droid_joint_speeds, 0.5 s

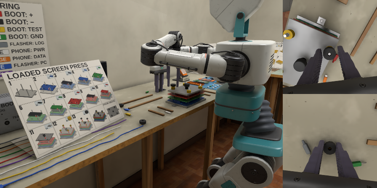R joints 91 18 -88 69 90 -92 -117, 557 -102 15, 0 0 -100, 22 97 0, 28. L joints 97 19 -79 103 -80 101 -162, 388 31 103, 0 0 -100, 93 38 0, 38. Torso joints 283. Base. Camera -136 1072 390, 56 -78 -28, -82 -58 -1

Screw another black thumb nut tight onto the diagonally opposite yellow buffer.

[0.21, 0.19, 0.16, 0.61, 0.21, -0.26, 0.06, 0.82, 0.23, 0.22, -0.16, -0.17, 0.16, -0.04, 0.70, 0.63, 0.000, 0.000, 0.000, 0.000]
